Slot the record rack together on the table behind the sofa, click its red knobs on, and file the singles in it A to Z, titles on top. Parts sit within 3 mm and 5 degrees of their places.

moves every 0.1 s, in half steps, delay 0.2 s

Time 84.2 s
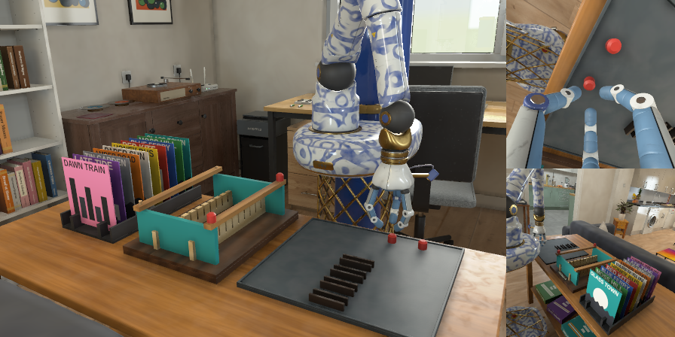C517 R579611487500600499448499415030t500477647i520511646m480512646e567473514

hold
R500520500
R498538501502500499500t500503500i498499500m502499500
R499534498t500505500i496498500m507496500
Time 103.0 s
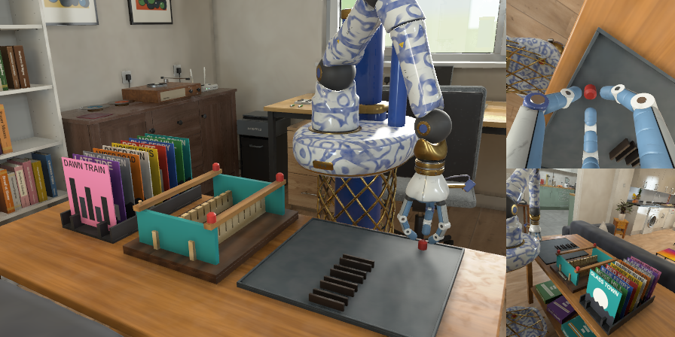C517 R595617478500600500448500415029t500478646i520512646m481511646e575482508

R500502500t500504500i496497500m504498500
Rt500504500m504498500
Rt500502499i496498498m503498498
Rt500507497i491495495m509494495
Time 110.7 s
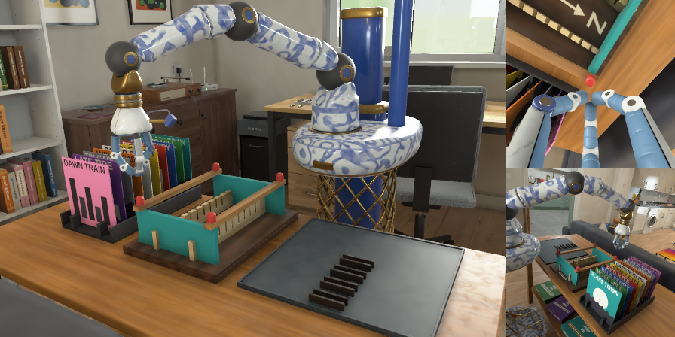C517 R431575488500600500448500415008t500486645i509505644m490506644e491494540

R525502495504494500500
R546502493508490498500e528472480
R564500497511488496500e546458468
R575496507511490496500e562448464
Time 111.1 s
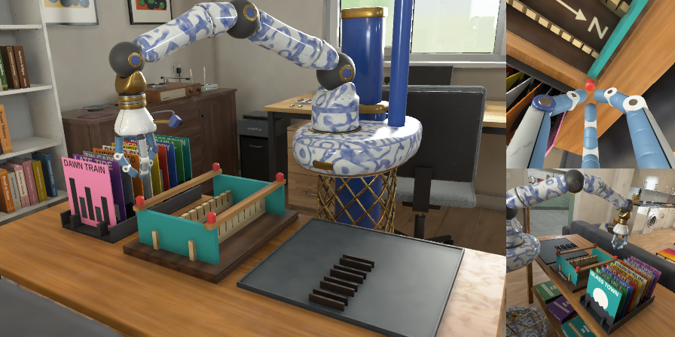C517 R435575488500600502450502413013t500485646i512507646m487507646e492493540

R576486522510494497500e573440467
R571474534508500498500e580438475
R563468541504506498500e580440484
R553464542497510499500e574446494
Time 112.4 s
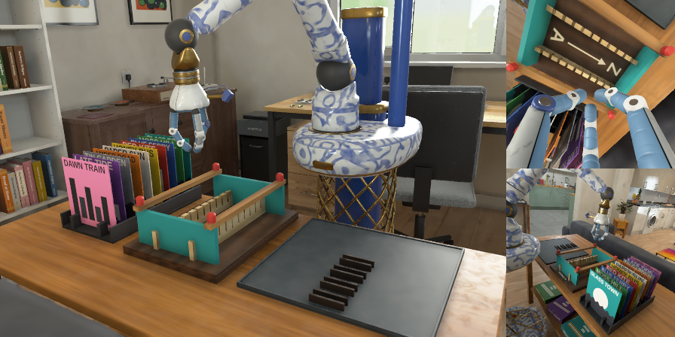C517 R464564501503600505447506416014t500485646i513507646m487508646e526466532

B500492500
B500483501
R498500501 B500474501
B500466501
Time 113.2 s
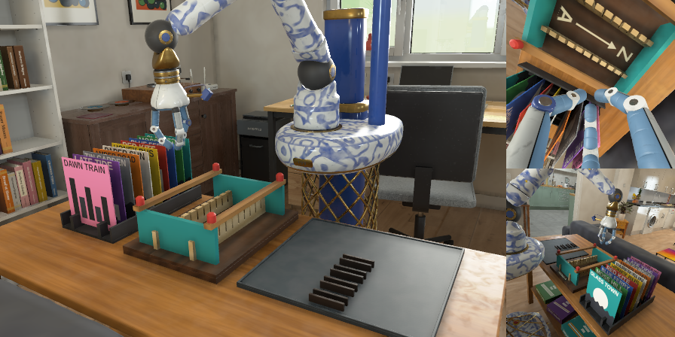C517 R446564512503600505447506415014t500485646i513507646m487508646e509466543

B500444502
B500444502
B500446501
B500448501
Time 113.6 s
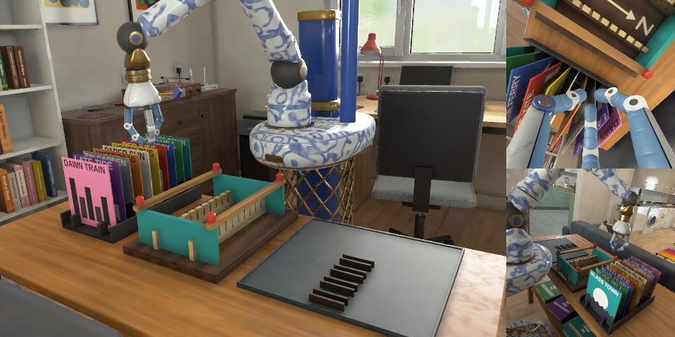C517 R426564525503600505447506415014t500485646i513507646m487508646e489466556

B500453502
B500458502
B500465501
B500472500
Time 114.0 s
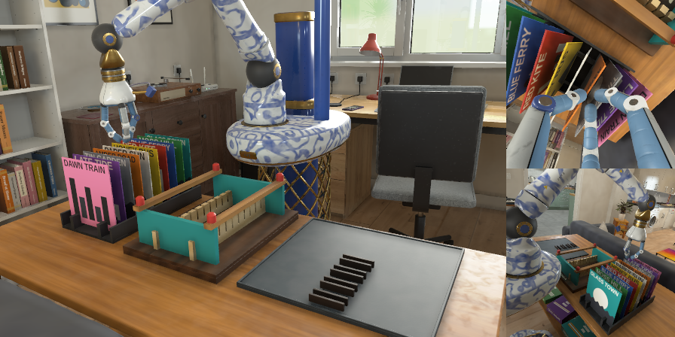C517 R409564535504600505448506415014t500485646i513507646m487508646e471466567

B500481500
B500490501
hold
hold
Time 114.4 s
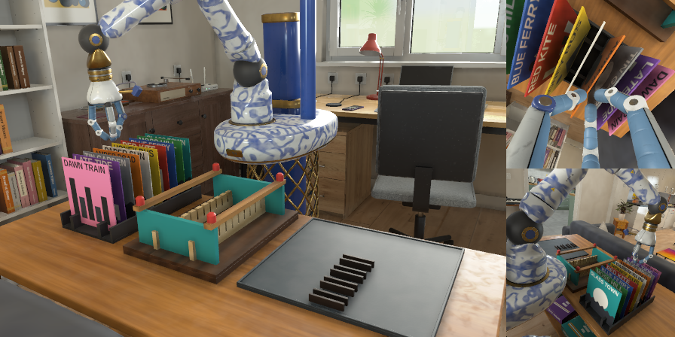C517 R401564540504600505448506415014t500485646i513507646m487508646e464466571

hold
hold
R503520496
R506540494
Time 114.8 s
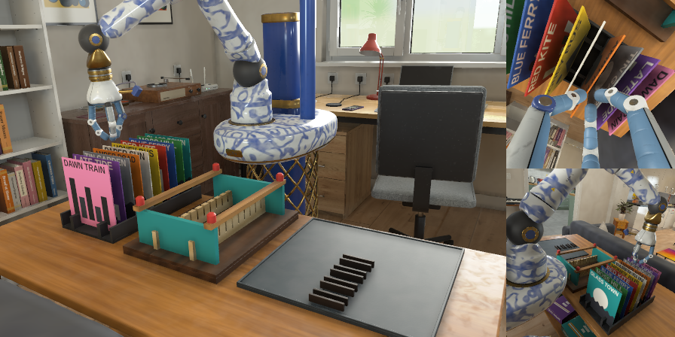C517 R402564540503600505448506415014t500485646i513507646m487508646e463466571

R503540496
R499532498t500502500i498499500m502499500
R500528500t500504500i497498500m504498500
R500528500t500504500i496498500
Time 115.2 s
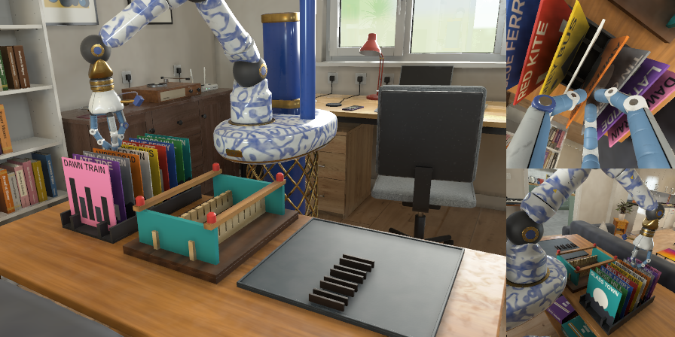C517 R402572539504600505448506415014t500485646i513507646m487508646e462469569

R500518500t500504500i496498500m504498500
Rt500504500i496498500m504498500
Rt500499500i496497500m504497500
Ri501500500m504497500
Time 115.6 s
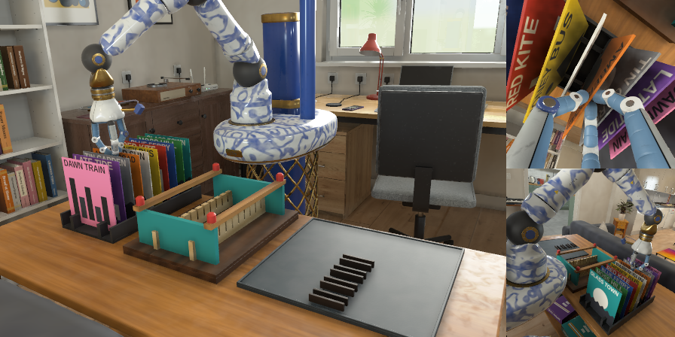C517 R402576539504600505448506415006t500489647i509506647m491506646e461470568

Rm505496500
Rt500506498i495497497m504497497
R500494500t500511496i489494494m509494493
R504470498t500514494i485491491m512492490
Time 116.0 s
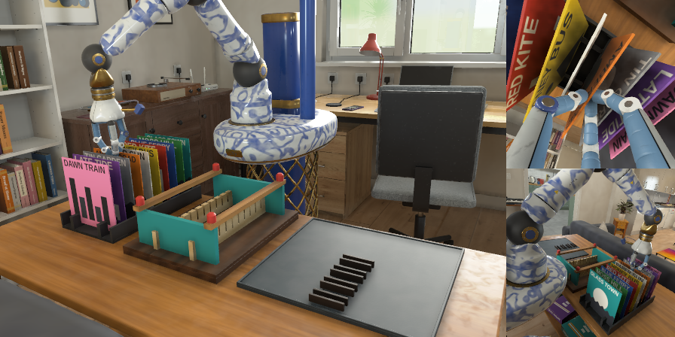C517 R402576539503600505448506415004t500487647i509505647m494504647e461470568

R507442496t500512494
R519420490
R531410481500502500500
R546412471m511492492
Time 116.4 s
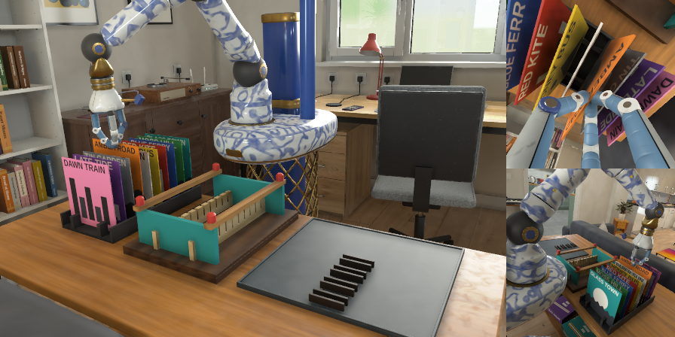C517 R404565538503600505448506415000t500490646i506504646m494504646e465466571

R559424462
R571438456
R579450452
R583464447
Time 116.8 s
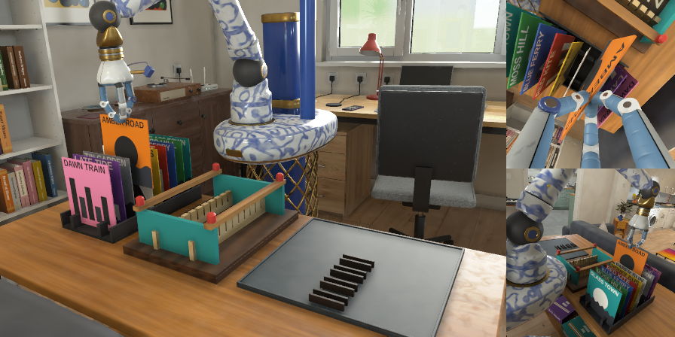C517 R414550531503600505447506415000t500490646i506504646m494504646e472460575

R586474445499500498500
R589482446
R591488454
R594494482
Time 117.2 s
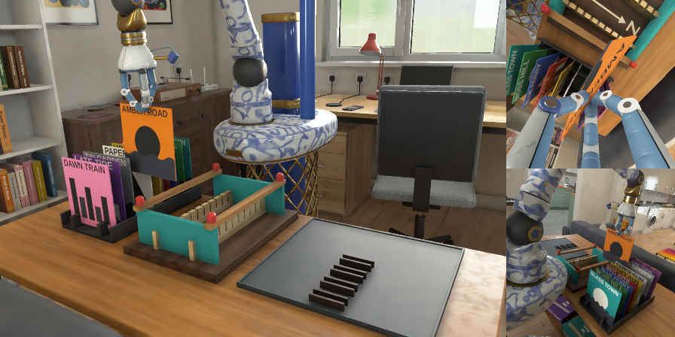C517 R433542520503600505447506415000t500490646i506504646m494504646e481457577

R600500513m511493492
R599500534
R595502543
R593504548
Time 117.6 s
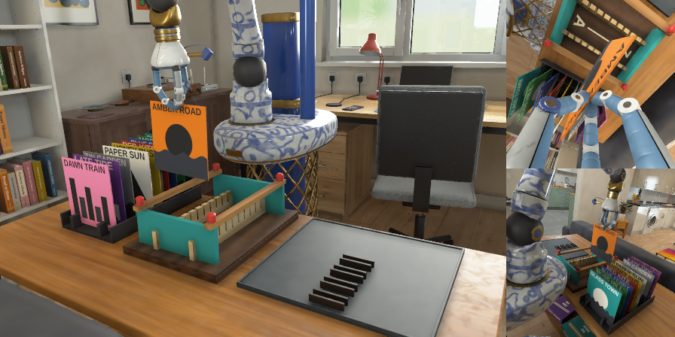C517 R457542519502600505447505415000t500490646i506504646m494504646e490452585

R593506548501500497500m512492491
R591508540m512492492
R587512531
R567516516501500497500
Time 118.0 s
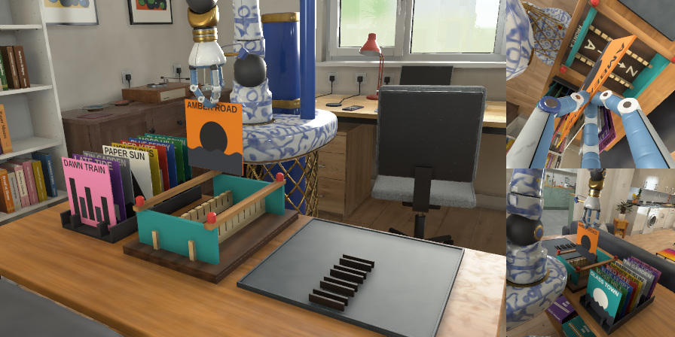C517 R478543529503600504447505415000t500490646i506504646m494504646e494448599

R547518503
R524512499
hold
hold
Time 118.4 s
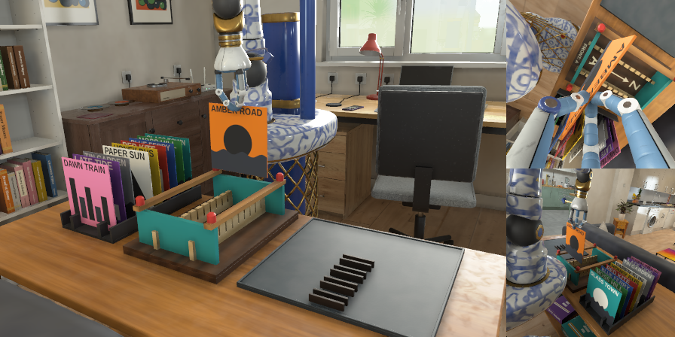C517 R488546531503600505447506415000t500490646i506505646m494504646e495448601

hold
hold
hold
R497510504499496498500
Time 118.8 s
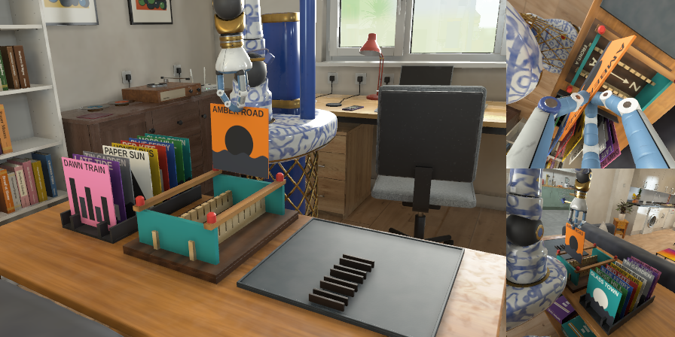C517 R489547531504600505447506415000t500490646i506505646m494504646e495448601

R495524507500494496500
R496548505
R498566501
R502560499
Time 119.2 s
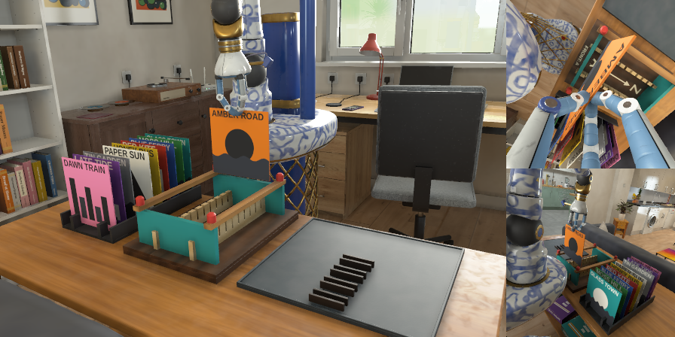C517 R488550532506600505450507414000t500490646i506505646m494504646e495448600

R501544502
R501532502
R500524500
R500512500
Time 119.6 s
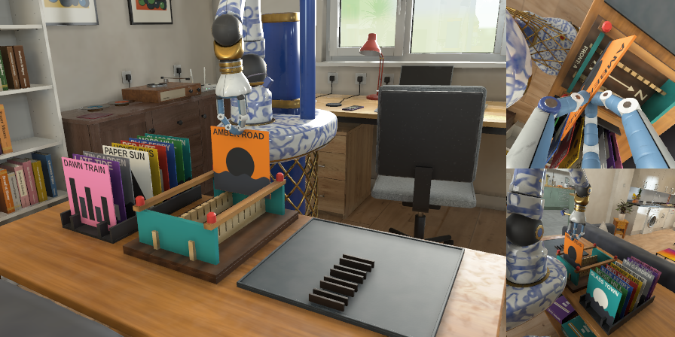C517 R488563532506600505450507414000t500490646i506505646m494504646e496450592

hold
hold
R499516498500494500500e509504486
R501532497500490500500t500508496i491494494m510494494
